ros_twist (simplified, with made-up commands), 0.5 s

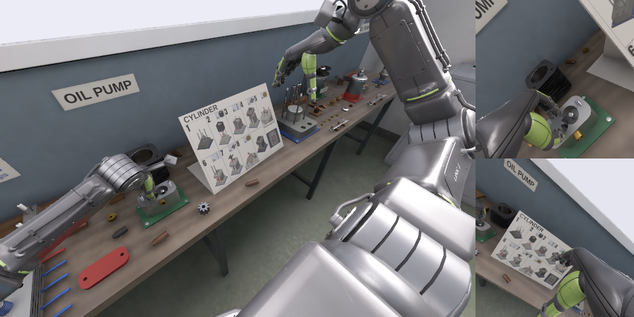R 363 -471 371, 0 0 -100, 100 0 0, 96, tips 15 -12 123, 21 106 124, 4 106 125, -13 107 122, -28 104 102. L 540 -67 89, -1 0 -100, -98 19 1, 25, tips 15 -24 124, 24 -64 125, 7 -63 125, -10 -42 56, -22 -42 51. Base. Head -39 43. Camera 85 -56 572, 56 -46 -68, -63 -77 0

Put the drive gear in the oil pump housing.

right_twist: {linear: {x: 0.001, y: 0.000, z: 0.000}, angular: {x: 0.00, y: 0.00, z: 0.00}}
right_gripper: {position: 0.096}
right_thumb: {thumb_x: 0.000, thumb_y: 0.000, thumb_z: 0.000}
right_index: {index_x: 0.000, index_y: 0.000, index_z: 0.000}
right_middle: {middle_x: 0.000, middle_y: 0.000, middle_z: 0.000}
right_ring: {ring_x: 0.000, ring_y: 0.000, ring_z: 0.000}
right_little: {little_x: 0.000, little_y: 0.000, little_z: 0.000}
left_twist: {linear: {x: -0.009, y: -0.010, z: 0.057}, angular: {x: 0.00, y: 0.00, z: 0.00}}
left_gripper: {position: 0.034}
left_thumb: {thumb_x: -0.004, thumb_y: 0.040, thumb_z: 0.008}
left_index: {index_x: 0.002, index_y: -0.025, index_z: 0.004}
left_middle: {middle_x: 0.002, middle_y: -0.024, middle_z: 0.005}
left_ring: {ring_x: -0.001, ring_y: 0.001, ring_z: 0.002}
left_little: {little_x: 0.000, little_y: 0.000, little_z: 0.000}
cmd_vel: {linear: {x: 0.000, y: 0.000}, angular: {z: 0.000}}
head: {pan: 0.00, tilt: 0.00}
